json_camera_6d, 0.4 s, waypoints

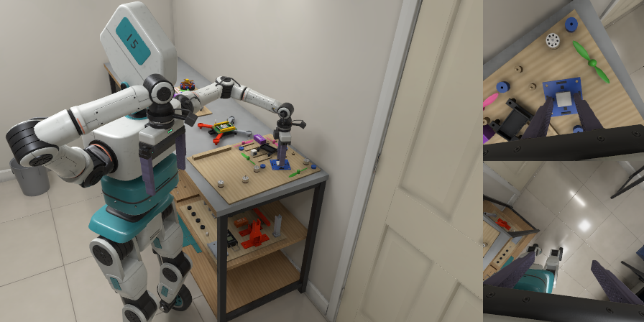R -207 45 1057, -3 84 54, -46 47 -75, 128. L 188 -5 1834, -3 84 54, 9 54 -83, 48. Base. Camera 1020, 3 -84 -54
{"right": {"position": [-0.207, 0.045, 1.057], "rotation": [0.887, 0.273, -0.371, -0.460, 0.470, -0.753], "gripper": 0.128}, "left": {"position": [0.188, -0.005, 1.834], "rotation": [0.996, -0.022, 0.091, 0.088, 0.544, -0.834], "gripper": 0.048}, "base": [0.000, 0.000, 0.000]}

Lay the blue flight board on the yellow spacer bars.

{"right": {"position": [-0.207, 0.045, 1.057], "rotation": [0.887, 0.273, -0.371, -0.460, 0.470, -0.753], "gripper": 0.128}, "left": {"position": [0.188, 0.003, 1.839], "rotation": [0.996, -0.023, 0.090, 0.088, 0.544, -0.835], "gripper": 0.048}, "base": [0.000, 0.000, 0.000]}
